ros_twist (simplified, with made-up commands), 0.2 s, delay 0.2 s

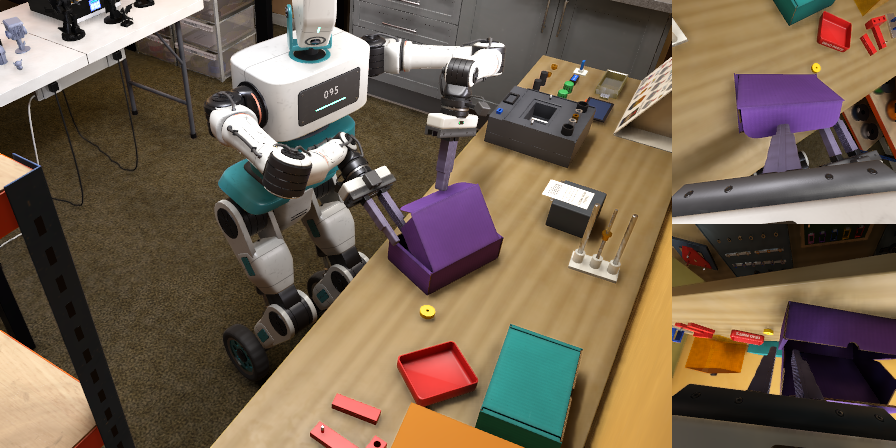R 470 -76 93, 89 -10 -44, 11 99 0, 29. L 464 65 166, 21 -32 -92, -10 -95 31, 0. Base. Camera 1157 -957 1064, -54 53 -65, 68 73 2

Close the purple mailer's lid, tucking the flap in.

right_twist: {linear: {x: 0.033, y: -0.131, z: 0.012}, angular: {x: 0.25, y: 0.52, z: 0.21}}
right_gripper: {position: 0.029}
left_twist: {linear: {x: 0.000, y: 0.000, z: 0.000}, angular: {x: 0.00, y: 0.00, z: 0.00}}
left_gripper: {position: 0.000}
cmd_vel: {linear: {x: 0.000, y: 0.000}, angular: {z: 0.00}}
